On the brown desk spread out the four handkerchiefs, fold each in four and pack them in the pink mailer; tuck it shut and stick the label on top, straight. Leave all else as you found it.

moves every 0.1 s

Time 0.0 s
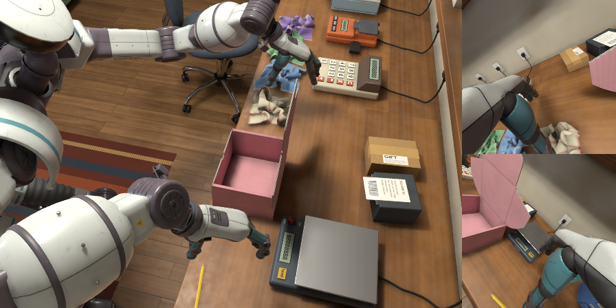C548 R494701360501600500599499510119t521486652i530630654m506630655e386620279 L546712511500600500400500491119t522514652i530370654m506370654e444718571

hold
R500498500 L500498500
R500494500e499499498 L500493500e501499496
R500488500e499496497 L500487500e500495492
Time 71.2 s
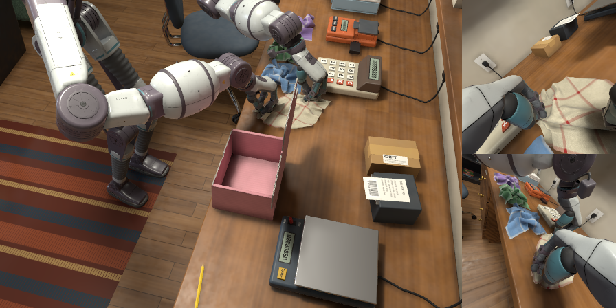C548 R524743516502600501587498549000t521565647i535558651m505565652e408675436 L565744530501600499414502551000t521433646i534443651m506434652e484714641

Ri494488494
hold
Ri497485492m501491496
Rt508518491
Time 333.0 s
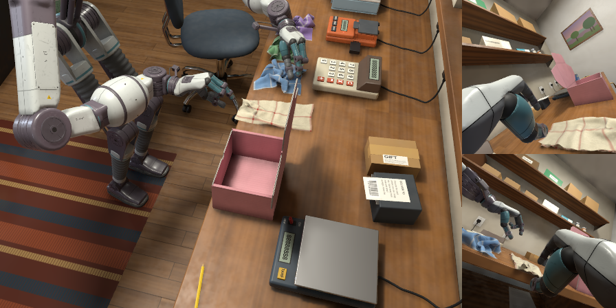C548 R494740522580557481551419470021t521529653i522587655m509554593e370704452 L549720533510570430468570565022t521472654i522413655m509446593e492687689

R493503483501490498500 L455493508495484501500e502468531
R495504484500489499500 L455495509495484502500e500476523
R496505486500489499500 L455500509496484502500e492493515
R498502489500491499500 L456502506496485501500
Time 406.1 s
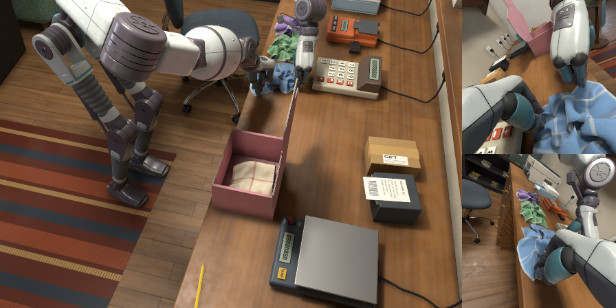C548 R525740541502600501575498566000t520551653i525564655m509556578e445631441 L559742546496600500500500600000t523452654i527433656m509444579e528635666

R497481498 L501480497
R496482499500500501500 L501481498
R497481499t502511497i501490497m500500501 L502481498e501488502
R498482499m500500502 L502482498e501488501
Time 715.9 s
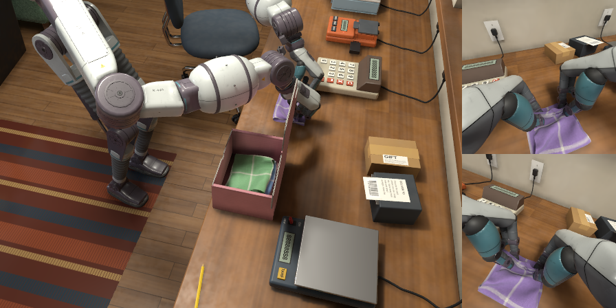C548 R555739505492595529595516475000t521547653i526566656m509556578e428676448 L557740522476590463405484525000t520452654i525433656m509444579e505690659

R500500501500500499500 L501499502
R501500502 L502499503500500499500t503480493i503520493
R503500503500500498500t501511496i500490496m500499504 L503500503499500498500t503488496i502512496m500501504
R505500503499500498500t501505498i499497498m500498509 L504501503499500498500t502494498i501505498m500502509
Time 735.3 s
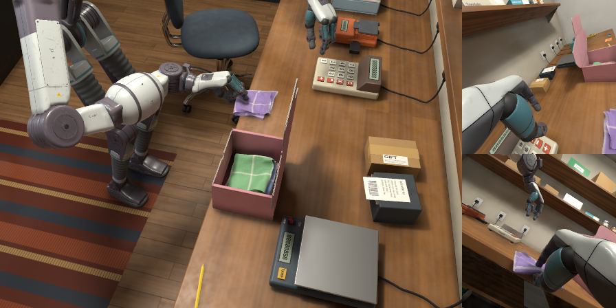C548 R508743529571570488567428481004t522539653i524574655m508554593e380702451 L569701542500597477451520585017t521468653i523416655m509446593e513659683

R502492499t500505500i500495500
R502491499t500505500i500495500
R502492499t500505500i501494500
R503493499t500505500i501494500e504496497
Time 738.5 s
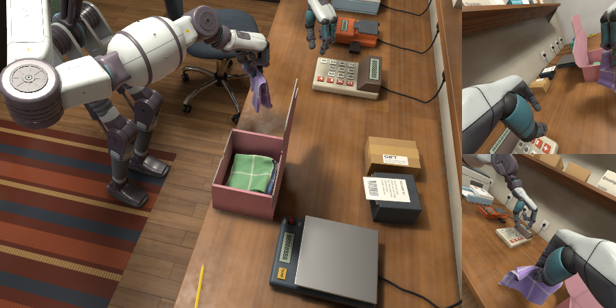C548 R518694505524597507596475514000t521547654i525566655m508555578e393646420 L569702542500597477451520585017t521468653i523416655m509446593e513659683

R502483474498486505500e492463490
R502485473498486505500
R502486474498486505500
R501489474498486505500
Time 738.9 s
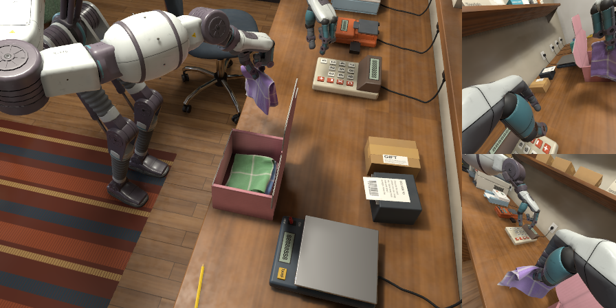C548 R518687494516598508592482535000t521547654i525566655m508555578e390633417 L569702542500597477451520585017t521468653i523416655m509446593e513659683

R501490473498486505500
R501491472498486505500
R500493472497485505500
R499495471497485505500
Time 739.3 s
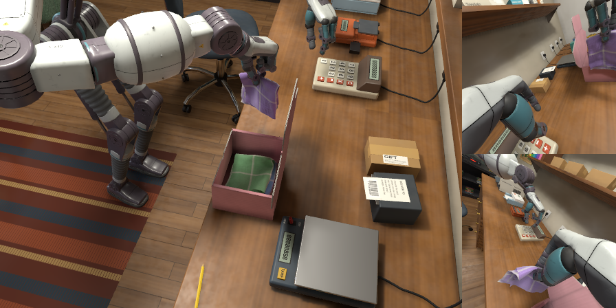C548 R518684482508599506583489554000t521547654i525566655m508555578e390627416 L569701542500597477451520585017t521468653i523416655m509446593e513659683

R499498470498486505500e503496500
R498500468498486503500e502498500
R497500466498485502500e501500500
R496501463498485501500
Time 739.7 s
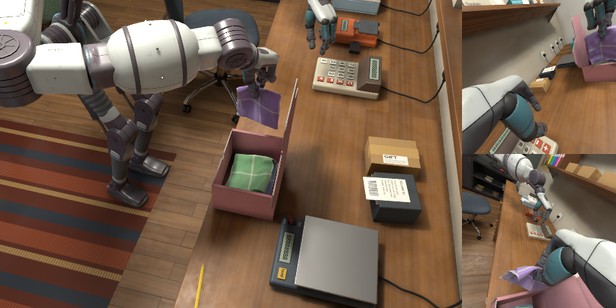C548 R517683468504600505570494571000t521547654i525566655m508555578e390626416 L569702542500597477451520585017t521468653i523416655m509446593e513660683

R497501461498486501500
R496503461498486502500
R495503461497486502500
R495503462497486501500e509500502
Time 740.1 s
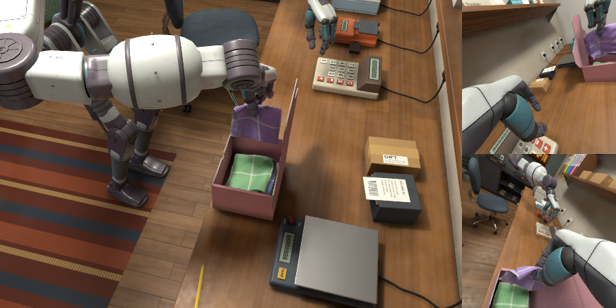C548 R514684451502600503554497584000t520547654i525566655m508555578e391628416 L569702542500597477450520585017t521468653i523416655m509446593e513660683

R495504463497486501500e510498502
R495506465498487501500e511499502
R494510469498488502500
R495514473498491501500
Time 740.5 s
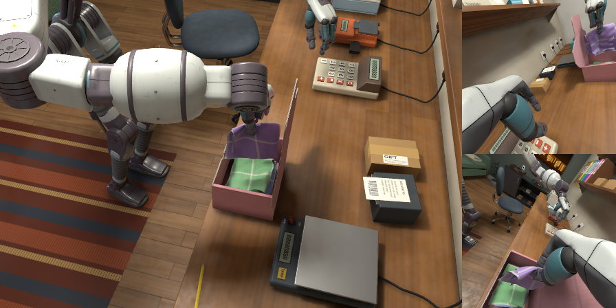C548 R512687437501600501538499593000t520547654i525566655m508555578e395629417 L569702542500597477451520585017t521468653i523416655m509446593e513660683

R496518478499494501500t503521493
R496517485499497501500
R497511492499498501500
R499504496499499500500
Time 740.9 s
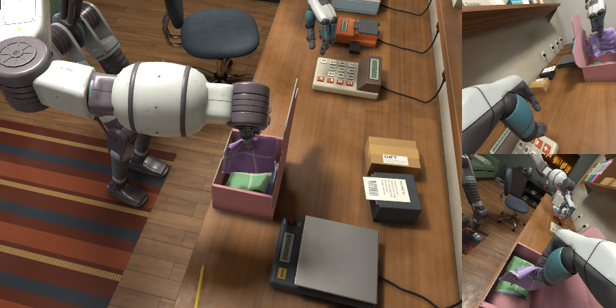C548 R511693432500600501533499594000t520547654i525566655m508555578e396631418 L569701542500597477451520585017t521468653i523416655m509446593e513659683

hold
hold
hold
hold
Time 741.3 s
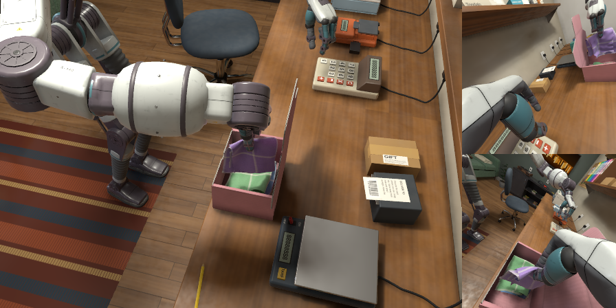C548 R511693431500600500533500594000t520547654i525566655m508555578e396631418 L569702542500597477451520585017t521468653i523416655m509446593e513659683

hold
hold
R501501500499501501500
R502502500498502501500
R503504500497503502500
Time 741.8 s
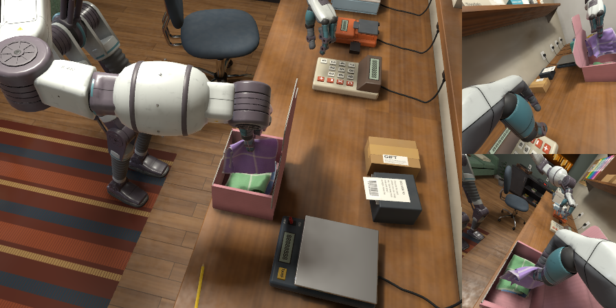C548 R511694431499600498535502594000t520547654i525566655m508555578e397631418 L569702542500597477451520585017t521468653i523416655m509446593e513659683

R503505499495504503500
R504508498493505504500
R504509497493505505500
R502510497492505505500
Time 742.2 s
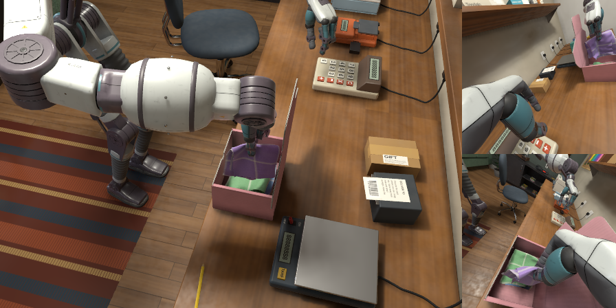C548 R512697430492599490541513590000t520547654i525566655m508555578e399630418 L569701542500597477451520585017t521468653i523416655m509446593e513659683

R501511497491504505500e507493501
R500511496490502505500
R499512494490500505500
R498513493490499504500
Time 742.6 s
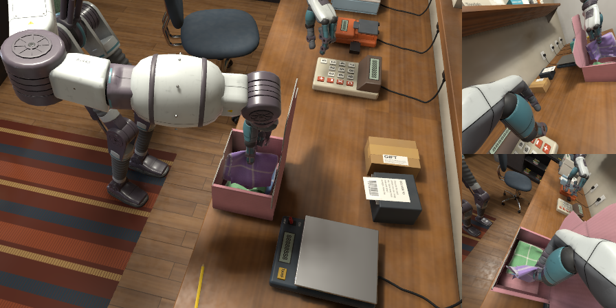C548 R512702427484596476542528586000t520547654i525566655m508555578e403628419 L569701542500597477451520585017t521468653i523416655m509446593e513660683

R499514493491500504500
R499514495491500504500
R498514497493500503500
R499512504496500502500
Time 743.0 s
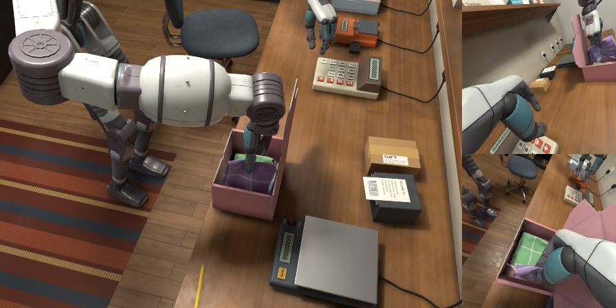C548 R511708425479592466540540582000t520547654i525566655m508555578e406629420 L569702542500597477451520585017t521468653i523416655m509446593e513660683

R501511510500500500500
R503509514502500499500
R503508514503500498500e501502501
R503508514504500498500
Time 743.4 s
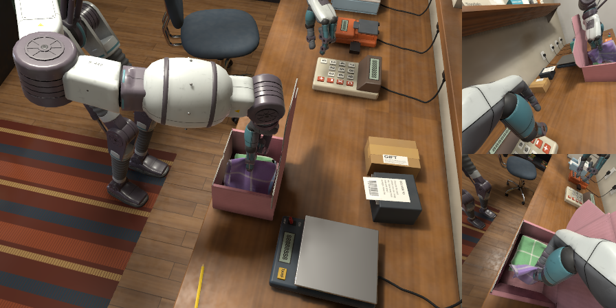C548 R512712431481593468541537583000t520547654i525566655m508555578e406631421 L569701542500597477451520585017t521468653i523416655m509446593e513659683

R503508513504500498500
R503510513505500498500
R503509512505500497500
R503510511505500497500
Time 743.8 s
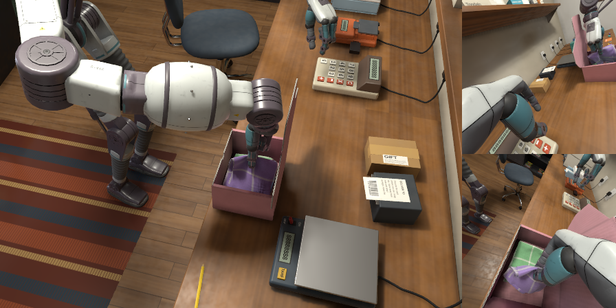C548 R514716436484595475542530586000t520547654i525566655m508555578e406633421 L569702542500597477451520585017t521468653i523416655m509446593e513659683

R502511511505500498500
R503510511506500497500
R503510511506500497500
R502511510506500497500
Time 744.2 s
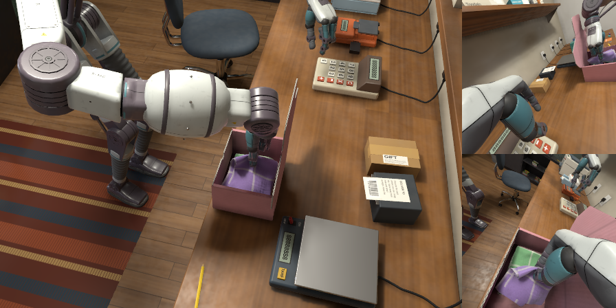C548 R515720441487598482543521588000t520547654i525566655m508555578e406637422 L569702542500597477451520585017t521468653i523416655m509446593e513659683

R503511510506500497500
R502513509506500497500
R502512509506500497500
R501512508505500497500e499507501
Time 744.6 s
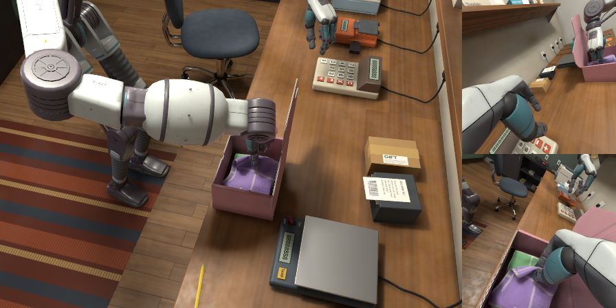C548 R516725446492599491544512589000t520547654i525566655m508555578e405642422 L569702542500597477451520585017t521468653i523416655m509446593e513659683

R502509507504500498500
R501507505503500498500
R500505503503500499500
R500502501
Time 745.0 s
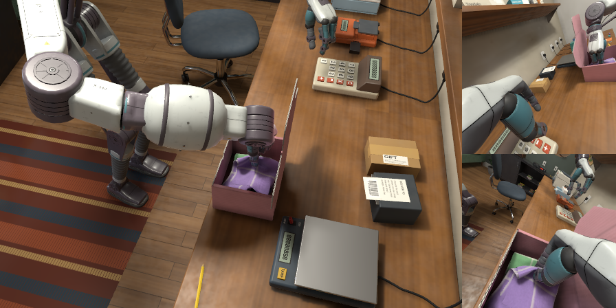C548 R517728447494600495544507590000t520547654i525566655m508555578e405644423 L569702542500597477451520585017t521468653i523416655m509446593e513659683

hold
hold
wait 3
R500500501501499499500
R501500503503498498500
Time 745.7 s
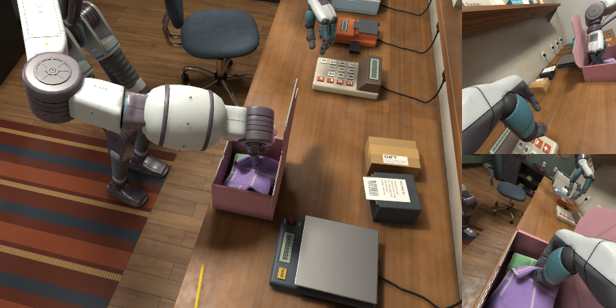C548 R517728448494600496543506590000t520547654i525566655m508555578e405644423 L569701542500597477451520585017t521468653i523416655m509446593e513659683

R501500503505497498500m500500501
R501500503507497497500t502514495i502487495m500500504
R501499503508497497500t502502498i500501499m500500507
R500499502508498497500t502494499i499510500m500499512
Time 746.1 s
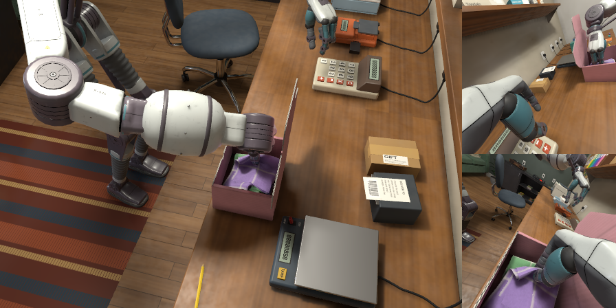C548 R518728449498600505539496592000t520545654i525564655m508555582e404648424 L569702542500597477451520585017t521468653i523416655m509446593e513659683

R500500502508499497500t501506499i499504501
R500499500508500497500t501504500i500503499m500500507
R501498500507501497500t500499500i500502499
R501496500504501498500t500493500i499507499
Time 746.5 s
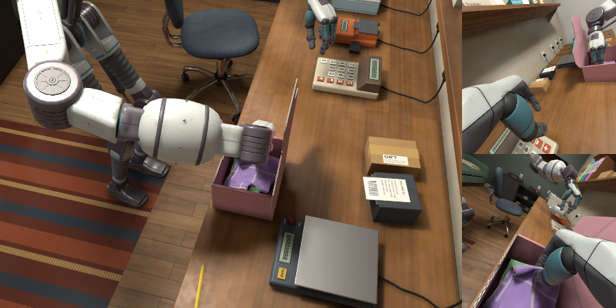C548 R518727450503599516539484591000t521547653i525570655m508555593e403651424 L569702542500597477451520585017t521468653i523416655m509446593e513659683

R500495500t500489500i499511500
R500494500501500500500t500489500i499511500
R500494500t500492500
R500493500501501500500e498494497
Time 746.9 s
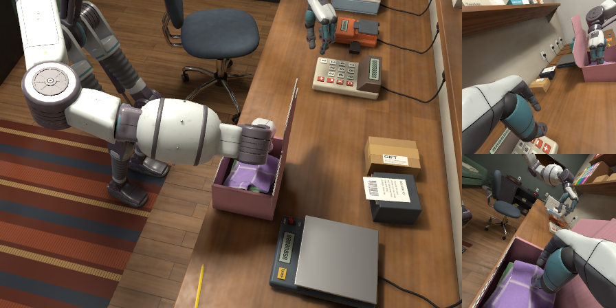C548 R518725451504598518539482590013t521534653i523582655m508555593e402651424 L569701542500597477451520585017t521468653i523416655m509446593e513659683

R499492500
R500491499
R500491500500500499500
R500494500
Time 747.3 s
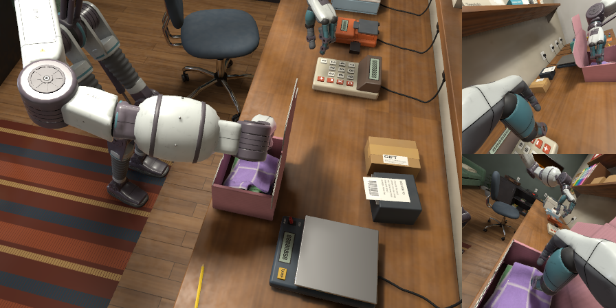C548 R518721450504598518539482590015t521533653i523583655m508555593e401649423 L569701542500597477451520585017t521468653i523416655m509446593e513659683

R500497500
hold
hold
hold
R500496500t500497500i499503500 L500497500500502500500t500502500i499498500
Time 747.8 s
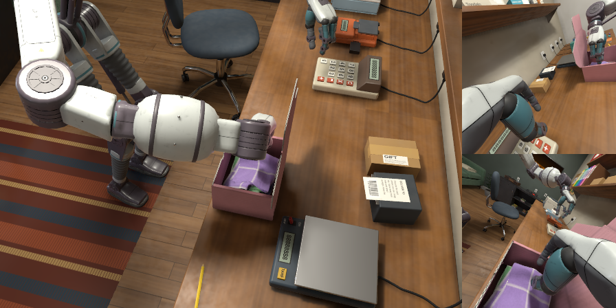C548 R518720450505598518539482590015t521533653i523583655m508555593e401648423 L569702542500597477451520585017t521468653i523416655m509446593e513659683

R499491500500501500500 L499493500500504499500
R497484499499501500500 L499486501499507498500i500498500
R495478498498501500500 L498481502499511498500
R494472498497501500500 L498475502499514497500
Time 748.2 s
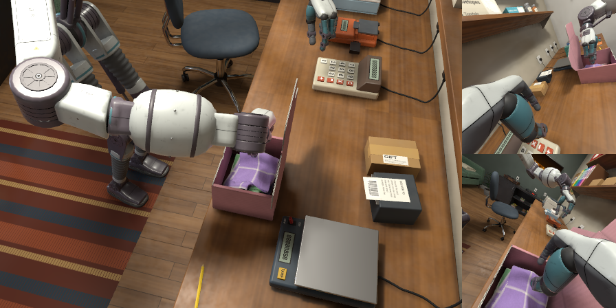C548 R517714450505599517541483590019t521530653i522586655m508555593e398646421 L568696542500597476460522589020t521470653i523414655m509446593e514657684

R493469499498501501500t500499500i500501500e490481493 L497473501499515497500t501501500
R491469498499499500500t500498500i500502500 L497474501499516498500t500501500
R491469497500497499500 L498474501498517498500t500501500
R490471497502496500500 L498474501498517498500i500499500
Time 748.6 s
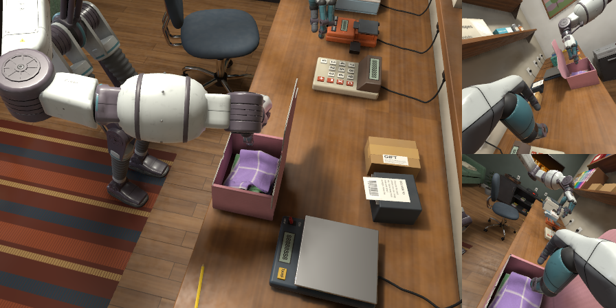C548 R513701449505599514539485591021t521529653i523587655m508555593e393639419 L567685543499597474483525595020t521471653i523414655m509446593e516654683

R489471498502496500500 L498474501498516499500
R487471499502495499500e491489496 L498475500498516499500e508494489
R486471498502495499500e490488496 L498476500498517499500
R486471498502495499500e490490497 L498476500498517499500
